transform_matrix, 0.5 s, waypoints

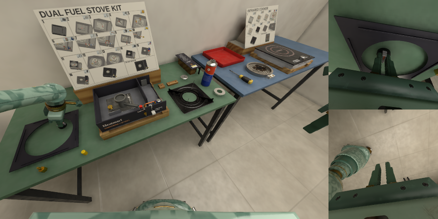R 329 -429 257, 0 -1 -100, 34 -94 1, 14. L 491 545 29, -15 38 -91, -93 -35 0, 10. Base. Head 0 50. Camera 153 0 545, 64 0 -76, 0 -100 0
right matrix: 0.940 0.340 0.001 0.329 0.340 -0.940 -0.011 -0.429 -0.003 0.010 -1.000 0.257; gripper: 0.014
left matrix: 0.323 -0.935 -0.147 0.491 -0.852 -0.355 0.385 0.545 -0.412 0.001 -0.911 0.029; gripper: 0.010
base: 0.000 0.000 0.000
head: 0.000 0.870

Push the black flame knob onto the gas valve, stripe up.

right matrix: 0.940 0.340 0.001 0.328 0.340 -0.940 -0.010 -0.429 -0.002 0.010 -1.000 0.257
left matrix: 0.322 -0.935 -0.148 0.491 -0.852 -0.354 0.385 0.545 -0.412 0.002 -0.911 0.058; gripper: 0.000
